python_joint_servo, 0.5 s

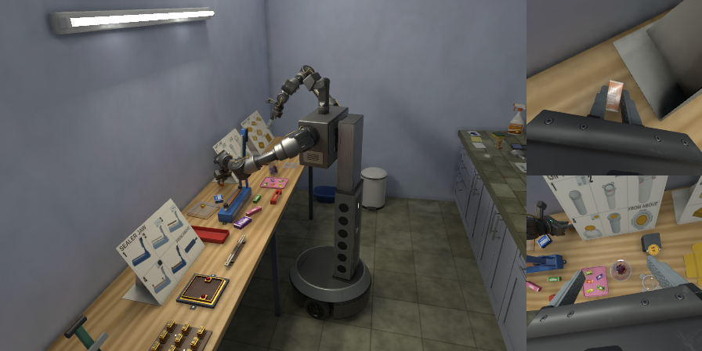R joints 131 27 -102 128 -70 5 -4, 490 -137 366, 46 14 -88, 29 -96 0, 110. L joints 62 26 -62 67 -56 -28 -102, 714 186 37, 47 -26 -84, -49 -87 -1, 23. Torso joints 762. Base. Camera -687 1949 1076, 47 -78 -41, -87 -49 -6
right.servo_j([2.295, 0.479, -1.775, 2.238, -1.230, 0.086, -0.064])
right.gripper.move(0.110)
left.servo_j([1.075, 0.451, -1.086, 1.170, -0.969, -0.481, -1.784])
left.gripper.move(0.023)
torso.move(0.762)
base.move(0.000, 0.000, 0.000)

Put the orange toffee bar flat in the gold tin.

right.servo_j([2.296, 0.476, -1.774, 2.238, -1.230, 0.086, -0.061])
left.servo_j([1.179, 0.573, -1.003, 1.419, -1.271, -0.527, -1.439])
left.gripper.move(0.013)
